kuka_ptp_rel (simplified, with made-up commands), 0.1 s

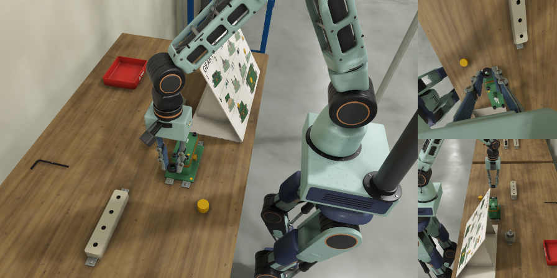R joints 0 23 27 111 -14 50 -55, 442 168 140, 0 0 -100, 100 -1 0, 27. Torso joints 409. Base. Camera 254 703 822, 12 -68 -72, -98 -21 3

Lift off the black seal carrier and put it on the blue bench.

PTP_REL {A1 -1.74, A2 2.58, A3 -0.92, A4 0.02, A5 -1.61, A6 -2.37, A7 2.05}
GRIP(0.1)
